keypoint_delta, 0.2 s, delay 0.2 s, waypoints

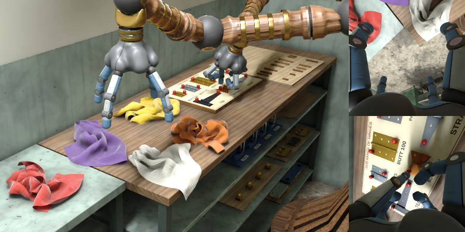R 216 682 1800, -19 90 39, 39 44 -81, 15, tips 0 -1 180, 34 0 132, 0 34 132, -34 0 132. L -98 486 1080, 0 100 0, 49 0 87, 195, tips 0 110 179, 110 0 179, 0 -110 179, -110 0 179. Base. Camera 746, 1 43 90, 100 -2 0

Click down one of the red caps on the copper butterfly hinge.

R498528511501500500501500500t500500499i501500500m500500501r501500500 L498502500 B500500500
